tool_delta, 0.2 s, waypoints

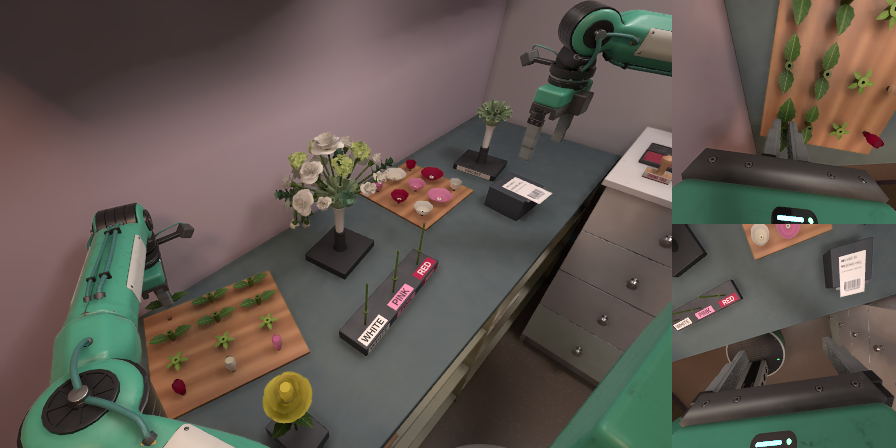R 408 351 639, 0 100 0, 81 0 59, 110. L -384 600 464, 0 100 1, 48 1 -87, 10. Base. Camera 687, -2 65 76, 100 3 0

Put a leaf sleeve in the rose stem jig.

R500501501500500500500 L526514480500500482498 B500500500
